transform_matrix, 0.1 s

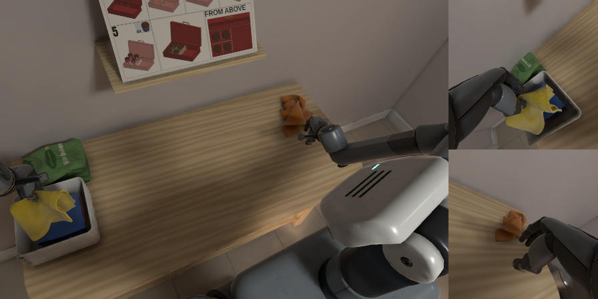R 509 -472 881, 16 -11 -98, 79 -58 19, 40, tips 17 18 124, 26 75 125, 6 75 125, -15 75 121. L 569 433 1011, -19 2 -98, -98 7 19, 0, tips 12 -44 121, 24 -58 124, 6 -62 125, -13 -55 121. Base. Camera 66 227 1757, 48 -34 -81, -46 -88 10
right matrix: 0.594 0.789 0.161 0.509 0.805 -0.584 -0.108 -0.472 0.009 0.193 -0.981 0.881; gripper: 0.040; thumb: 0.017 0.018 0.124; index: 0.026 0.075 0.125; middle: 0.006 0.075 0.125; ring: -0.015 0.075 0.121
left matrix: -0.074 -0.979 -0.189 0.569 -0.997 0.073 0.016 0.433 -0.002 0.190 -0.982 1.011; gripper: 0.000; thumb: 0.012 -0.044 0.121; index: 0.024 -0.058 0.124; middle: 0.006 -0.062 0.125; ring: -0.013 -0.055 0.121
base: 0.000 0.000 0.000

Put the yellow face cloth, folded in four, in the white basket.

right matrix: 0.594 0.789 0.161 0.510 0.805 -0.584 -0.107 -0.472 0.009 0.193 -0.981 0.881
left matrix: -0.067 -0.975 -0.213 0.567 -0.998 0.064 0.019 0.435 -0.005 0.213 -0.977 1.003; thumb: 0.021 -0.072 0.106; index: 0.023 -0.038 0.115; middle: 0.006 -0.050 0.119
